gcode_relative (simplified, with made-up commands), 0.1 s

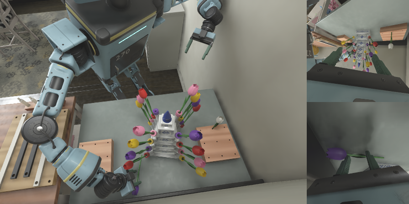R 534 -405 22, 17 44 -88, -94 33 -1, 46. L 372 229 306, 14 -81 -57, 99 17 1, 90. Base. Camera 665 -377 853, -38 36 -85, 72 69 -3

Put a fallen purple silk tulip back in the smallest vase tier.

T1 G91 G1 X-6.8 Y-2.7 Z0.1 A-1.1 B0.2 C2.0 S45.7
